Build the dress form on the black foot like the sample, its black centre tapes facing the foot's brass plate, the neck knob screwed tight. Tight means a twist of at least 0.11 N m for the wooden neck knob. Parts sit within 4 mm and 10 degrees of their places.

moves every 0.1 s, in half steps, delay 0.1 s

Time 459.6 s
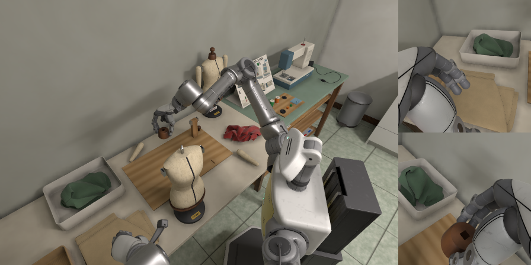C543 R456664428491598481410499543043t514523635i526581636m507582637r489543571e547630491 L447677319510591541597500477060t512487634i525411635m507411636r489456571e516662227

R536412447501496498500
R536414447501494498500
R538418443e501458457
R540426440498496499500e503458456
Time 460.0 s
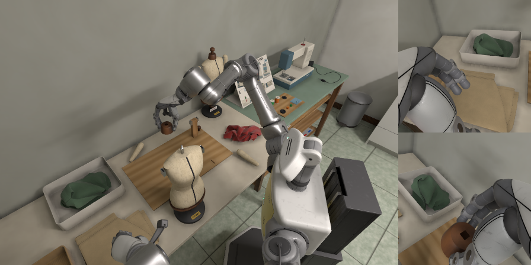C543 R462646417492598482408500539043t514523635i526581636m507582637r489543571e547622484 L447677319510591541597500478060t512487634i525411635m507411636r489456571e516662227

R547448430
R552474421499498502500
R548496428
R541506438
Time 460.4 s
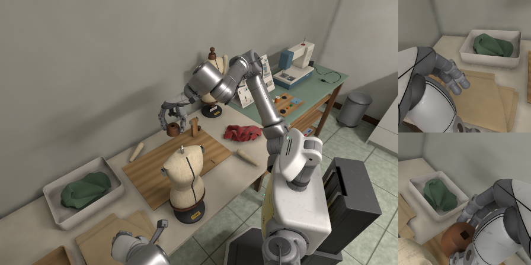C543 R472637401492598481408499538043t514523635i526581636m507582637r489543571e548614475 L447677319510591541597500477060t512487634i525411635m507411636r489456571e516662227

R533508452
R525508466
R517504482
hold
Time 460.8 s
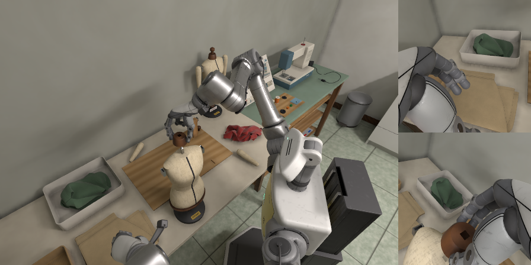C543 R477639392491598481408499538043t514523635i526581636m507582637r489543571e547611470 L447677319510591541597500478060t512487634i525411635m507411636r489456571e516662227

hold
hold
hold
hold
hold
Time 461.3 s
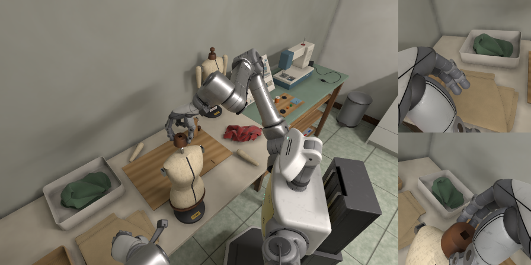C543 R478639391492598481408500538043t514523635i526581636m507582637r489543571e547610470 L447677319510591541597500477060t512487634i525411635m507411636r489456571e516662227

hold
R505508503499500497500
R505520503
R505526503499500497500
R503524504e499504506
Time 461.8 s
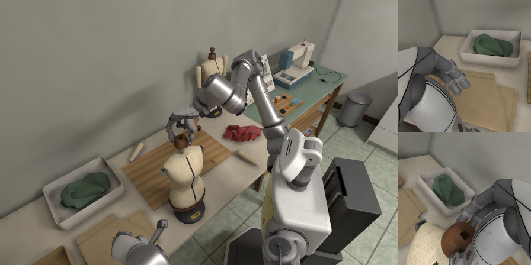C543 R478642391493598480408501538043t514523635i526581636m507582637r489543571e547611470 L447677319510591541597500478060t512487634i525411635m507411636r489456571e516662227

R503524504
R505524503
R504524502
R504524502
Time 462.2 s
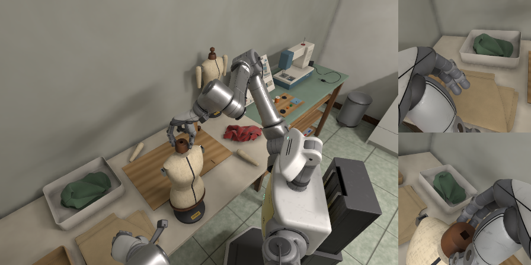C543 R478647392494598480408502538043t514523635i526581636m507582637r489543571e547612471 L447677319510591541597500477060t512487634i525411635m507411636r489456571e516662227

R504522502
R504518502
R504516502
R504516502
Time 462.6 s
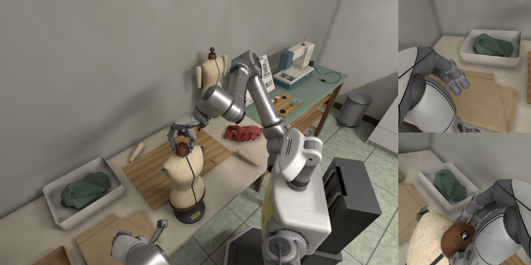C543 R478652392494598480408502538043t514523635i526581636m507582637r489543571e546613472 L447677319510591541597500477060t512487634i525411635m507411636r489456571e516662227

hold
R503502504
hold
hold
Rt500502499i499496499m500495499
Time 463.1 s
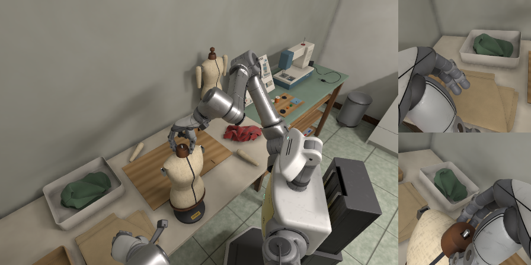C543 R478654392494598480408502538043t514522635i526581636m507582637r489543571e545614473 L447677319510591541597500478060t512487634i525411635m507411636r489456571e516662227

R504496502t500501500i500499500m500498500
R504474502t500501500i500501500m500501500
R504450505t500501500
R504430509i500502500m500502500
R505424521t500499500e519486494
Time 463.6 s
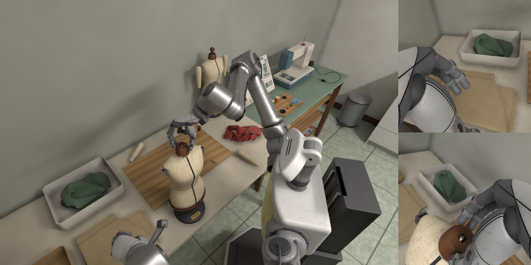C543 R478647392494598480408502538045t514521635i526582636m507583637r489543571e546613472 L447677319510591541597500477060t512487634i525411635m507411636r489456571e516662227

R503446549501502503500t499495499i500503499m500504499
R501476581500506504500t499493499i500506499m500506499
R502506601500506504500t499492499i499508500m500508499
R500520607502508505500t499492499i499509500m500509499
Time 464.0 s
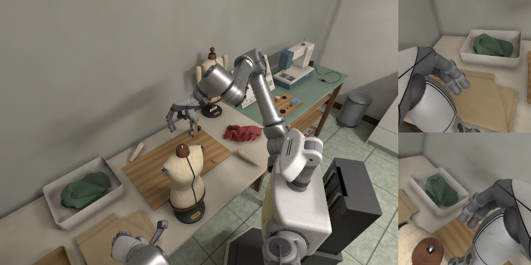C543 R478639403491598480408500540056t513516634i526587635m507589636r489543571e551613476 L447677319510591541597500478060t512487634i525411635m507411636r489456571e516662227

R500526607503508504500t499494500i500505500m500505500
R501526603503508504500i500501500m500501500e542540557
R501526603503506504500t500499500m500498500e545542555
R501528603503506504500e545544552
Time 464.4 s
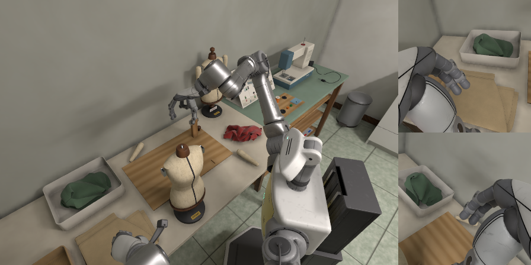C543 R477644425488598482411497545069t512509634i526593636m507595636r489543571e559621489 L447677319510591541597500477060t512487634i525411635m507411636r489456571e516662227

R500528605503508504500
R499528606502508505500
R500526605502508505500
R501528606503508504500
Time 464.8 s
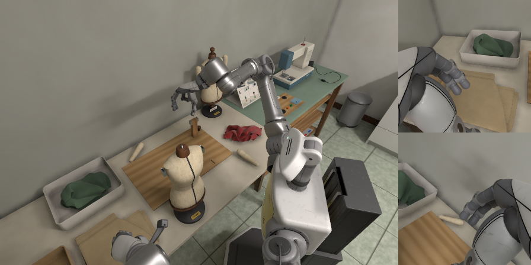C543 R477650447484597483413494549067t512509634i526592636m507593635r489543571e569631500 L447677319510591541597500477060t512487634i525411635m507411636r489456571e516662227

R501528606503508504500
R501530603503506504500
R502534601502508505500
R505540599500508504500
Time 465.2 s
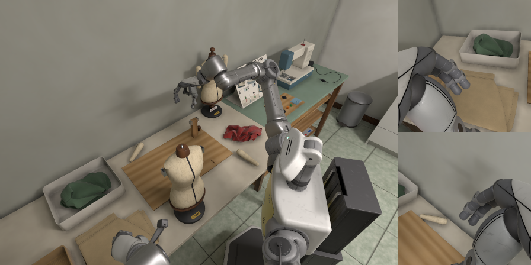C543 R476656469481597485416491553067t512509634i526592636m507593635r489543571e578641507 L447677319510591541597500477060t512487634i525411635m507411636r489456571e516662227

R506546597501508503500
R508552593501508503500
R510558590498508504500
R514562587498508504500
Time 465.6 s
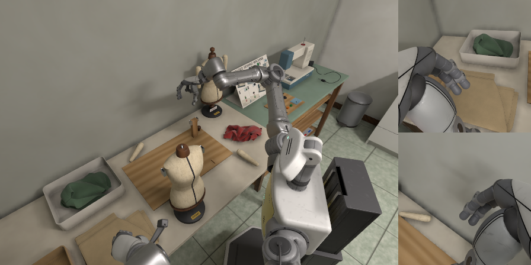C543 R477666488478597486419490558067t512509634i526592636m507593635r489543571e588649511 L447677319510591541597500478060t512487634i525411635m507411636r489456571e516662227

R516568584499508502500
R517572578497510501500
R518578571495510502500
R521580566495508502500
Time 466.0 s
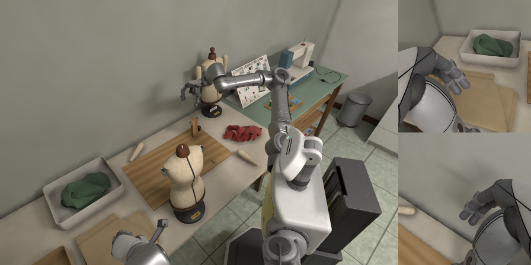C543 R480681505476596485423490563067t512509634i525592636m507593635r489543571e597656512 L447677319509591541597500478060t512487634i525411635m507411636r489456571e516662227

R521584562496508500500
R523586558496508500500
R525590555496508500500
R524592552496508500500
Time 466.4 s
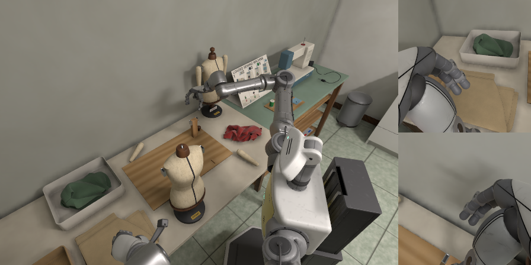C543 R484699518476595483426493567067t512509634i525592636m507593635r489543571e605659512 L447677319509591541597500478060t512487634i525411635m507411636r489456571e516662227

R525590550496508500500
R525590550493508501500
R525590550493508501500
R524590552494508499500
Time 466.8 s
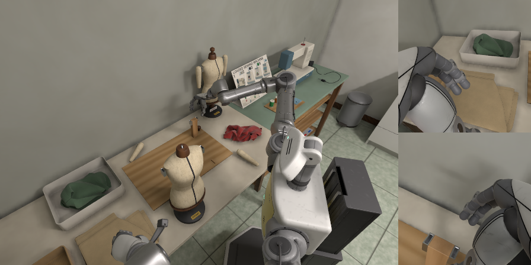C543 R488718529475595480430496571067t512509634i525592636m507593635r489543571e608661512 L447677319509591541597500478060t512487634i525411635m507411636r489456571e516662227

R525590550496508500500
R522588546496508500500
R513580530
R502570513498504499500
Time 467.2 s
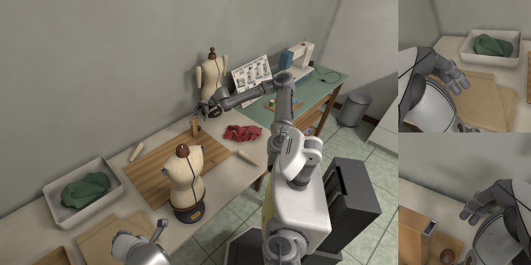C543 R493737539474594477433500575067t512509634i525592636m507593635r489543571e607662512 L447677319509591541597500478060t512487634i525411635m507411636r489456571e516662227

R498556499500502500500
R497542496
R500522496
hold
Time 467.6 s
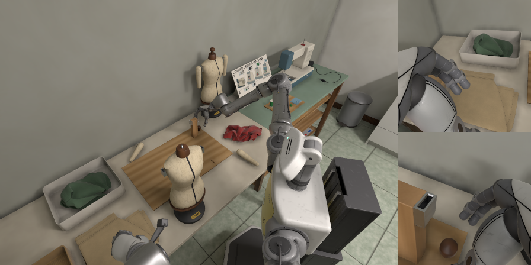C543 R492748539474594477434500575067t512509634i525592636m507593635r489543571e602664514 L447677319510591541597500478060t512487634i525411635m507411636r489456571e516662227

R501498498
hold
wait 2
R501496498
R499496497
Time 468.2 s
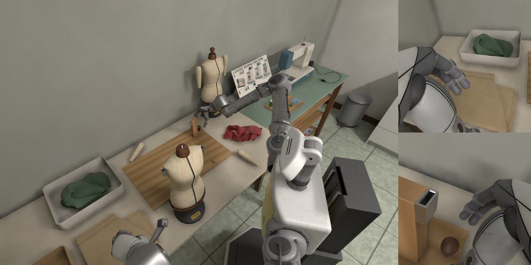C543 R492749539474594478434500575067t512509634i525592636m507593635r489543571e602664514 L447677319509591541597500478060t512487634i525411635m507411636r489456571e516662227

hold
hold
hold
R501500498500498500500t501503500i500497500m500496500
R501502498500496500500t501507500i500494500m500493500
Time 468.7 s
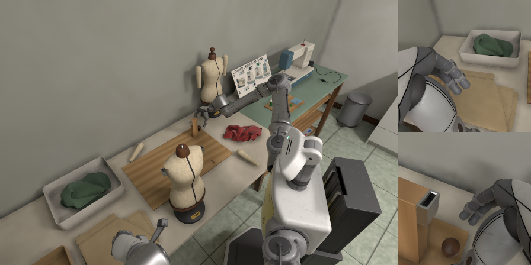C543 R492748539474594478434500575067t512509634i525592636m507593635r489543571e602664514 L447677319509591541597500478060t512487634i525411635m507411636r489456571e516662227

R501502498500496500500t502510500i500491500m500491500
R501502498500496500500t501504500i500495500m500495500
R501502498500496500500t501503500i500495500m500495500
R501502498500496500500t500501500i500498500m500499500
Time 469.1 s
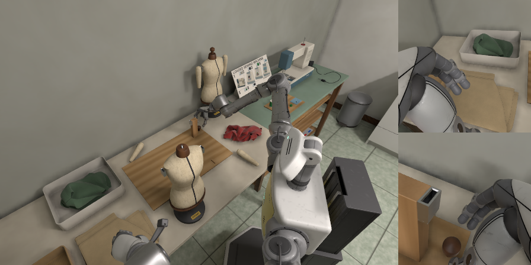C543 R492749538475594477432500573051t513517634i525584636m507584635r489543571e601665514 L447677319509591541597500478060t512487634i525411635m507411636r489456571e516662227

R499504497500496500500t500509499i500495499m500496499r500501498
R499506497500494500500t500501500i500499500m500499500r500501500
R496514495500490500500t500503500i500498500m500497500
R494524494500488500500t500497500i500501500m500501500r500500501
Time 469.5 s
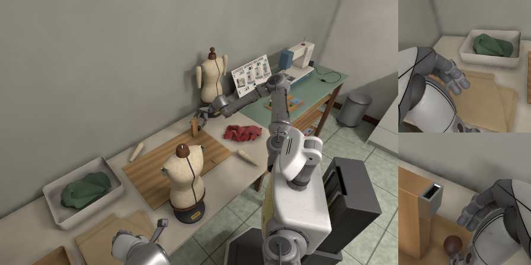C543 R491751538476594476429500571043t514522634i525581635m507581635r489544571e600665515 L447677319509591541597500478060t512487634i525411635m507411636r489456571e516662227

R493528492t500498500i500501500m500501500
R495524493
R497514494
hold
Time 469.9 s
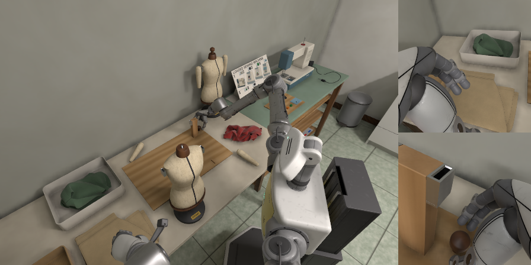C543 R490756537477594474426501567045t514520634i526581635m507581635r489544571e597667516 L447677319510591541597500478060t512487634i525411635m507411636r489456571e516662227

hold
hold
Rt502510501i501496501m500496501
hold
Rt502511500i500496500m500496501
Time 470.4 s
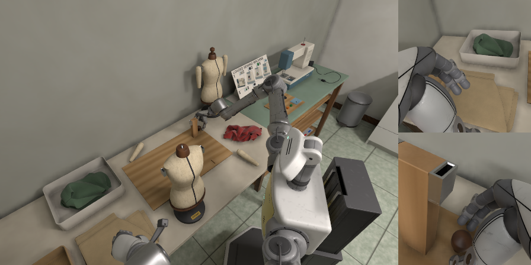C543 R490757537477594475426500567042t514522634i526580636m507581636r489544571e597667516 L447677319509591541597500478060t512487634i525411635m507411636r489456571e516662227

Rt501507500i499494500m500495501
Rm500494500
Ri499494500m500493499
Rt501503499i499493499m500492498
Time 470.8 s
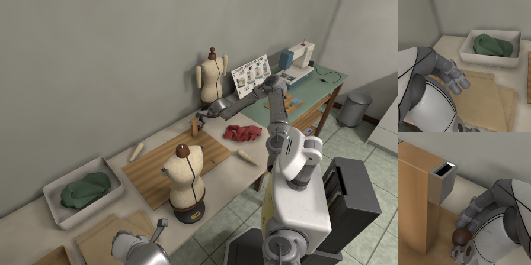C543 R490757537477594475426500567025t516532635i526574636m507575637r489544571e597667516 L447677319509591541597500478060t512487634i525411635m507411636r489456571e516662227

Rt501506499i499493499m500492498
Rt502509498i499492498
Rt502511497i499491497
Rt502513497i500491497
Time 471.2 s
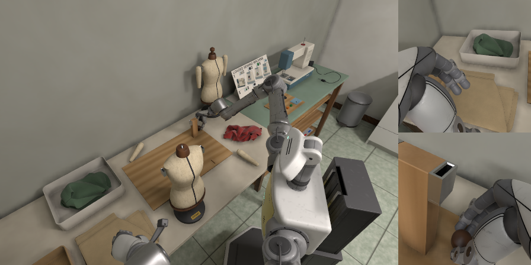C543 R490757537477594475426500567023t515530635i525569636m507571636r489544571e597667516 L447677319509591541597500478060t512487634i525411635m507411636r489456571e516662227

Rt503516497
hold
hold
hold
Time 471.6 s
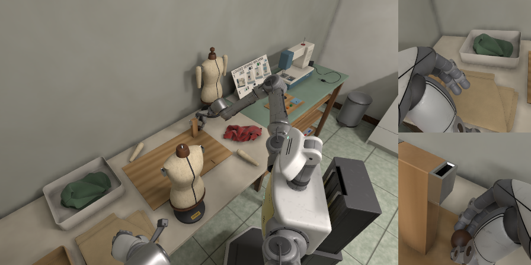C543 R490757537477594475426500567022t515531635i526568635m507570636r489544571e597667516 L447677319509591541597500478060t512487634i525411635m507411636r489456571e516662227

hold
R502500496
hold
R503498499
hold
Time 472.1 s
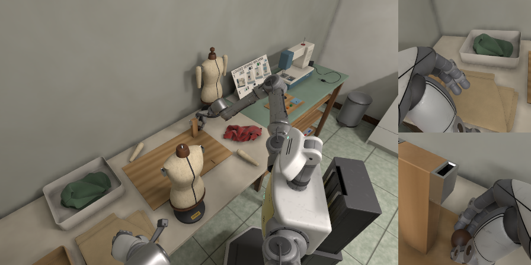C543 R490757536477594475426500568022t515531635i526568636m507571636r489544571e597667516 L447677319509591541597500478060t512487634i525411635m507411636r489456571e516662227

R500484500
R501460498
R504434497502498501500
R508420498
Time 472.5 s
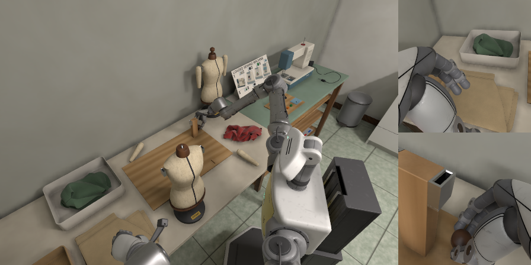C543 R490753537477594474426500567022t515531635i526568636m507571636r489544571e598666515 L447677319510591541597500478060t512487634i525411635m507411636r489456571e516662227

R518412496501494498500
R534410491503490495500
R551410487504484493500
R563412484507480492500
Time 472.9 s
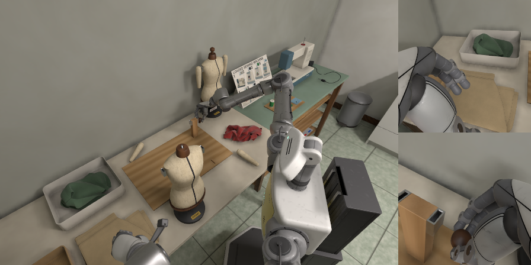C543 R493736536479594475424500565022t515531635i526568636m507571636r489544571e607662512 L447677319510591541597500477060t512487634i525411635m507411636r489456571e516662227

R564416471505474491500e559502480
R552422451505472491500
R525438429501470494500
R493462412499470497500
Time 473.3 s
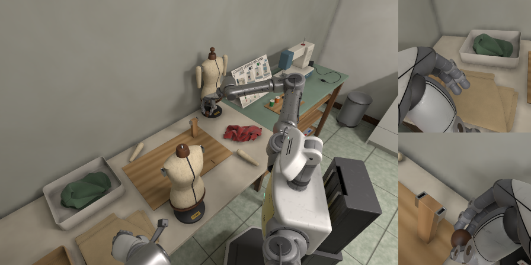C543 R505720530488596476414502551022t515531635i526568636m507571636r489544571e620662508 L447677319509591541597500478060t512487634i525411635m507411636r489456571e516662227

R470482401496472500500
R460494398495474502500
R457498399495476502500
R457500399494476503500
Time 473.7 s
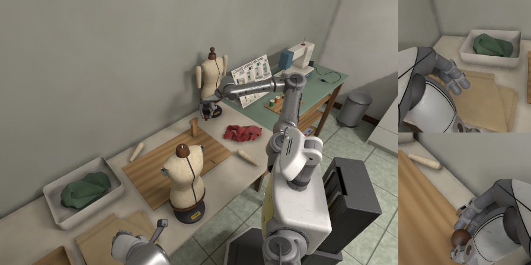C543 R501715511493596473406503533022t515531635i526568636m507571636r489544571e618661508 L447677319510591541597500478060t512487634i525411635m507411636r489456571e516662227

R457500399494478503500
R456500401495478504500
R458498406495478504500
R464500416495480504500
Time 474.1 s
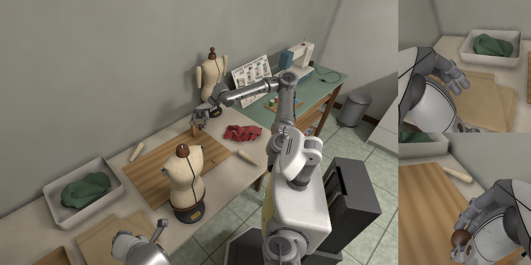C543 R492715490496595469402502518022t515531635i526568636m507571636r489544571e608660511 L447677319509591541597500478060t512487634i525411635m507411636r489456571e516662227

R471500432495484504500
R479498447496488503500
R488498464497492501500
hold
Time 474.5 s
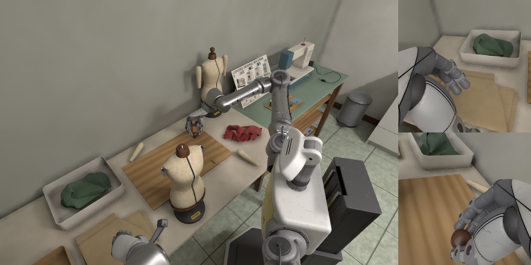C543 R485715476498594467400500506022t515531635i526568636m507571636r489544571e598659513 L447677319509591541597500478060t512487634i525411635m507411636r489456571e516662227

hold
hold
hold
hold
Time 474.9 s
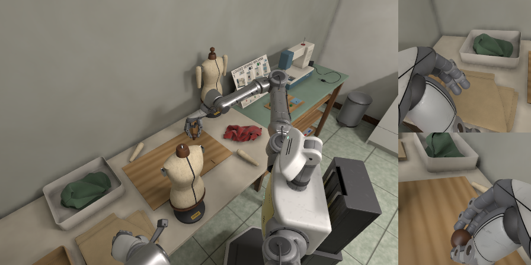C543 R485715474499594466400500504022t515531635i526568636m507571636r489544571e597659514 L447677319509591541597500477060t512487634i525411635m507411636r489456571e516662227

hold
hold
R502498501
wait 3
L503496499
R503492499e496490500 L503492499e497494501
R503482499e496480500 L503484499e497484501
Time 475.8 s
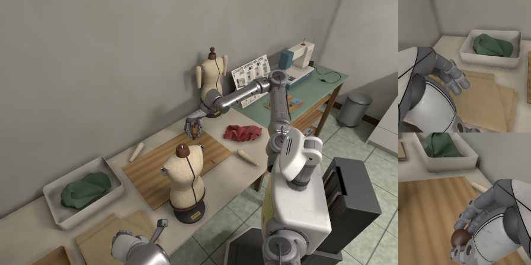C543 R485715474499594466400500504022t515531635i526568636m507571636r489544571e597659514 L447677319509591541597500478060t512487634i525411635m507411636r489456571e516662227

R501472498e496472500 L503474499e497476501
R503466499e496468500 L503466499e496468503
R502460501e496462500 L503458499e495464502
R502452501e497458501 L503452499e495460502
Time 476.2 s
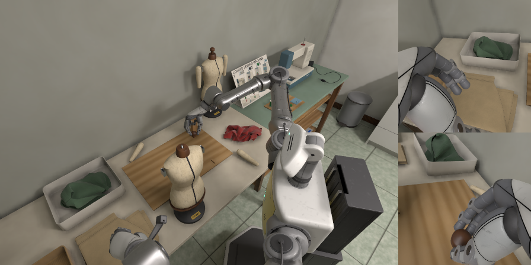C543 R485709474499594466400500504022t515531635i526568636m507571636r489544571e597654513 L447671319510591541597500477060t512487634i525411635m507411636r489456571e516657227

R503446499e497456501 L503446499e492458502
R503446499e497454501 L503448499e494456503
R503450499e496454500 L503450499e495456502
R501454498e496454500 L503454499e496456503
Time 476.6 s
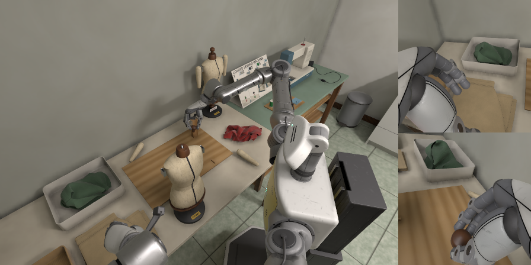C543 R485699474499594466400500504022t515531635i526568636m507571636r489544571e597645513 L447661319510591541597500478060t512487634i525411635m507411636r489456571e515648227

R503456499e496456500 L503456499e496458503
R502458501e496458500 L503458499e497460501
R502460501e497460501 L503460499e497460501
R503460499e495460502 L503460499e497460501
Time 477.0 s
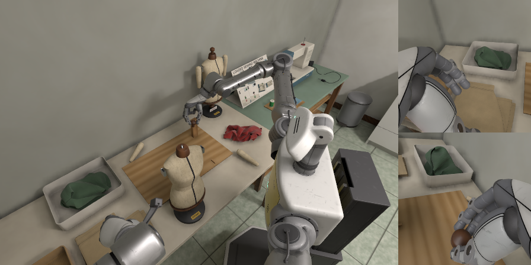C543 R485690474499594466400500504022t515531635i526568636m507571636r489544571e597636513 L447652319510591541597500478060t512487634i525411635m507411636r489456571e515639227

R503456499e497458501 L503456499e495458502
R503452499e497456501 L503452499e494458503
R503452499e496456500 L503454499e495458502
R503456499e496456500 L503456499e496458503
